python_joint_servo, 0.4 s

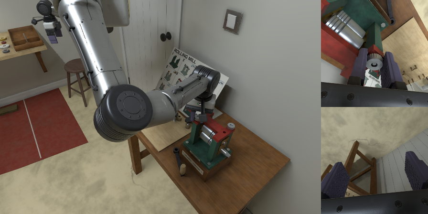R joints 2 30 4 111 32 -112 7, 392 -399 288, 0 0 -100, 0 -100 0, 94. L joints -24 56 -129 110 -54 -82 -157, -318 331 249, 0 0 -100, 91 -40 0, 26. Torso joints 597. Base. Camera -116 827 767, -9 -73 -67, -99 11 0
right.servo_j([0.030, 0.523, 0.076, 1.942, 0.565, -1.958, 0.130])
right.gripper.move(0.094)
left.servo_j([-0.418, 0.985, -2.259, 1.915, -0.938, -1.433, -2.748])
left.gripper.move(0.026)
torso.move(0.597)
base.move(0.000, 0.000, 0.000)

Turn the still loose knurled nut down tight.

left.servo_j([-0.421, 0.983, -2.258, 1.912, -0.943, -1.437, -2.745])
left.gripper.move(0.036)
